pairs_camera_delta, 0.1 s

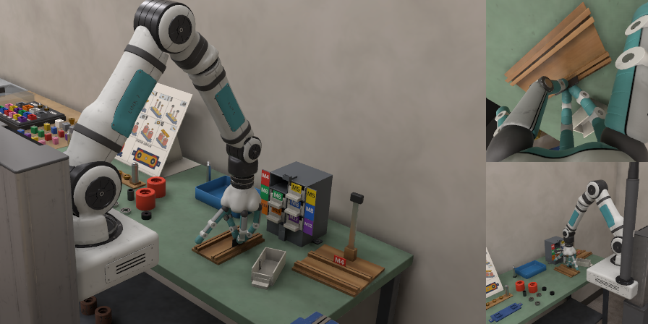R -9 195 1639, -5 92 39, 73 30 -62, 6, tips 0 -11 147, 113 -37 129, 7 8 147, -7 9 147, -113 -37 129. Base. Camera 852, 4 -92 -38

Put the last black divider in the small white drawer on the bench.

grip=-6 thumb thumb_x=+0 thumb_y=+5 thumb_z=+0 index index_x=+1 index_y=+0 index_z=-1 middle middle_x=-4 middle_y=-6 middle_z=+1 ring ring_x=+5 ring_y=-5 ring_z=+1 little little_x=+0 little_y=+0 little_z=+0 | base forward=+0 left=+0 turn_left=+0.0
